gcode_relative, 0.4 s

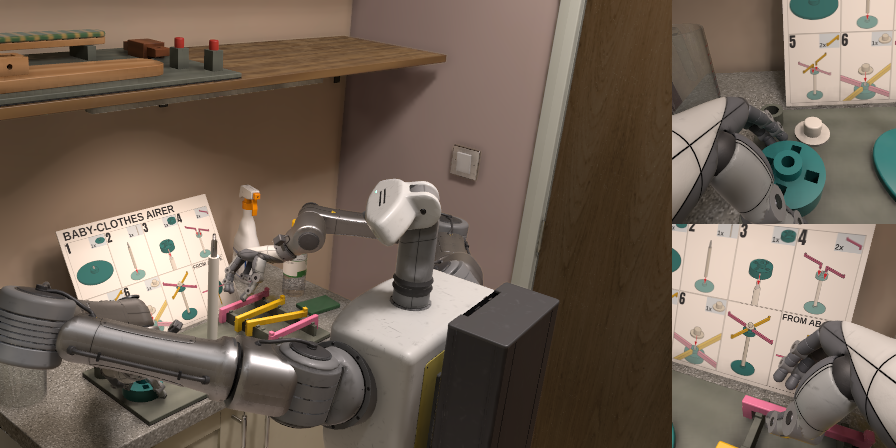R 656 -237 87, 10 49 -87, 99 -8 6, 34, tips 15 26 134, 26 75 135, 6 76 136, -11 43 72. L 577 126 34, 10 -52 -85, -98 -19 0, 89, tips 10 2 134, 25 -103 135, 7 -103 135, -11 -43 72. Base. Camera -482 1005 922, 53 -77 -36, -80 -59 8

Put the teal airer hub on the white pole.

T1 G91 G1 X0.0 Y0.0 Z0.0 A0.0 B0.0 C0.0 S33.9
T2 G91 G1 X0.0 Y0.0 Z0.0 A0.0 B0.0 C0.0 S63.1
T2 M100 (thumb) 0.3 -7.9 0.5
T2 M100 (index) 0.0 6.0 0.0
T2 M100 (middle) 0.0 5.9 0.0
T2 M100 (ring) 0.0 0.0 -1.1
